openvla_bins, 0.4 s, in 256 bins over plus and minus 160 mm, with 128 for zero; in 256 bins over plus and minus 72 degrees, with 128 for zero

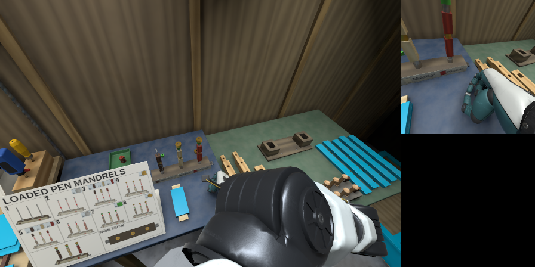R 45 232 814, -44 50 75, 38 -65 66, 1, tips 18 34 106, 19 57 108, 6 44 68, -10 42 60, -21 40 55. Base. Head -58 45. Camera 1552, 0 -71 -71

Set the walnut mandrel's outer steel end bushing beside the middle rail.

126 133 123 122 147 135 0 128 128 128 128 128 128 128 128 128 128 128 128 128 128 128 128 128 128 128 128
